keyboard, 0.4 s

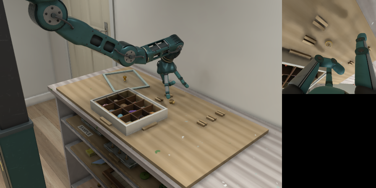R 139 607 1258, 17 97 -15, 72 -23 -66, 115, tips 0 29 104, 79 45 152, -67 39 155. Base. Camera 694, 0 45 90, 100 1 0

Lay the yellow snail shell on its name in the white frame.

> f8 x6 thumb 0 -1 -2 middle 6 -4 0
